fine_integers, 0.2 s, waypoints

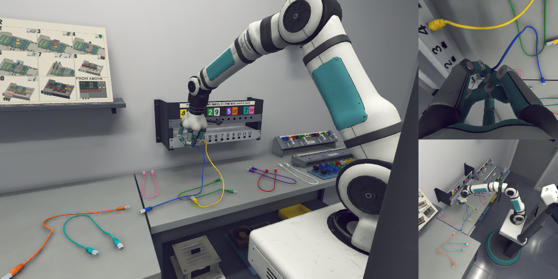R 678 152 1038, 30 3 -95, -32 94 -7, 4, tips 0 -6 140, -14 4 115, 5 7 138, -6 13 140, 20 7 90. Base. Camera -142 447 1308, 87 -40 -27, -41 -91 2
67801,15196,103849,-4786,27936,-267,351,0,-644,14021,-1417,447,11502,521,652,13755,-566,1333,13970,2041,741,8969,0,0,0

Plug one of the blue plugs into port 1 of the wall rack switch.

70946,15205,101995,-4898,27838,-275,0,0,799,12828,-1895,591,10689,-239,-397,12732,-208,39,13161,1970,677,9307,-8,6,9
